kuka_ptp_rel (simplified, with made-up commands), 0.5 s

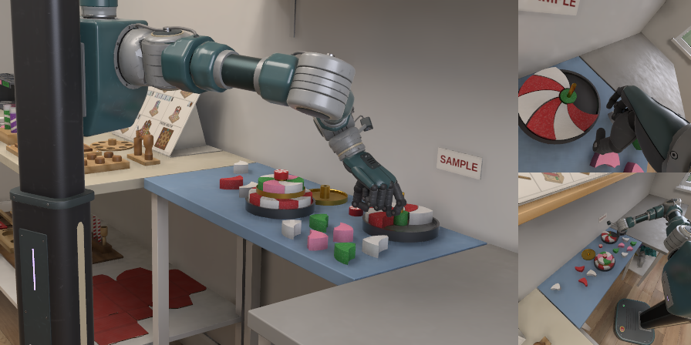R joints 99 101 -121 120 45 -91 130, 313 -519 852, 7 -1 -100, -20 -98 0, 26, tips 16 17 108, 16 75 108, 7 43 69, -10 40 61, -22 40 54. Torso joints 671. Base. Camera -1097 -1002 1307, 85 46 -24, 48 -87 3

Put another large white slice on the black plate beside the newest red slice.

PTP_REL {A1 -5.44, A2 11.74, A3 0.99, A4 3.92, A5 -6.18, A6 6.93, A7 -5.92}
GRIP(24.8)
SET_middle({middle_x 0.0, middle_y 0.7, middle_z 2.7})
SET_ring({ring_x 0.1, ring_y -0.6, ring_z 2.6})
SET_little({little_x 0.5, little_y -0.9, little_z 4.7})
